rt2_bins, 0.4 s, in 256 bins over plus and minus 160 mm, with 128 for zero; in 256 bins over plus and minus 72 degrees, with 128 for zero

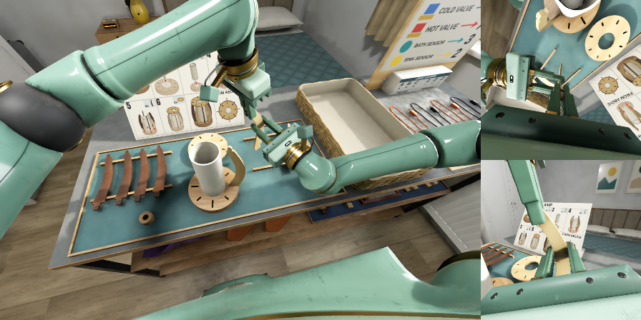R 509 -152 170, 91 42 1, 40 -87 27, 25. L 495 -118 230, 10 -22 -97, 91 42 0, 5. Base. Camera 161 -17 523, 56 -13 -82, -23 -97 0

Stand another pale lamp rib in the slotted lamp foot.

0 128 128 128 128 128 128 150 128 128 128 128 128 128 255 128 128 128
